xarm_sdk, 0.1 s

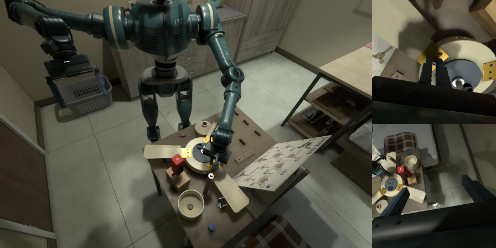R 474 -301 1238, 64 22 -74, 33 -94 1, 110. L 596 146 868, 1 0 -100, -64 -77 0, 10. Base. Camera 932 -88 1607, -62 16 -77, 21 98 4
right.set_servo_cartesian([473.5, -300.9, 1237.6, 179.2, -42.6, 19.9])
right.set_gripper_position(850)
left.set_servo_cartesian([595.5, 146.2, 867.8, -179.7, -0.2, -40.1])
left.set_gripper_position(74)
base.move(0.0, 0.0, 0.0)

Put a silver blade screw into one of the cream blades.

right.set_servo_cartesian([473.5, -300.8, 1237.7, 179.2, -42.6, 19.9])
left.set_servo_cartesian([595.5, 146.2, 863.7, -179.7, -0.2, -40.0])
left.set_gripper_position(4)
base.move(-0.1, 0.0, 0.0)
